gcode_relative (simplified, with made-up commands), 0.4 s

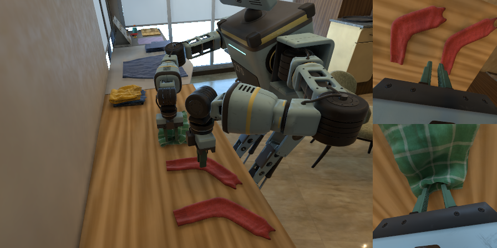R 473 77 830, -1 0 -100, -99 13 1, 32. L 424 386 952, 0 1 -100, 0 100 1, 16. Base. Camera 579 905 1445, -18 -82 -55, -97 23 -4

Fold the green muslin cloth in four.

T1 G91 G1 X0.0 Y-2.2 Z-9.9
